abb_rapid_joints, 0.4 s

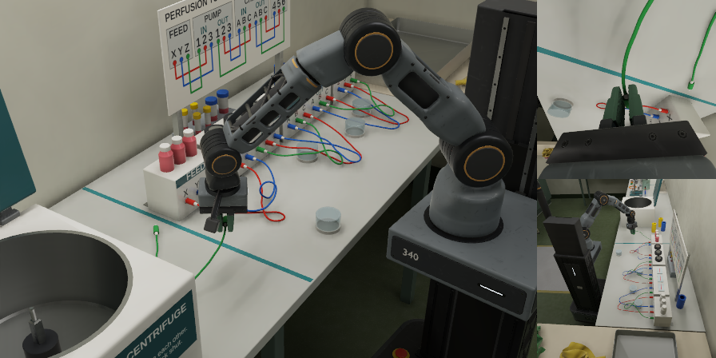R joints 47 38 96 -15 47 103, 370 -380 103, -14 -14 -98, 66 -75 1, 10. Torso joints 464. Base. Camera 1169 426 903, -65 -55 -53, -64 77 -2
MoveAbsJ [46.5,37.7,96.1,-15.3,47.0,102.7], vmax, fine, tool0;
g_MoveTo 10.5;
Set_torso [464.4];
Set_base [0.0,0.0,0.0];

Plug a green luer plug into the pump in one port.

MoveAbsJ [54.8,28.2,108.1,-13.0,36.5,56.5], vmax, fine, tool0;
g_MoveTo 0.0;
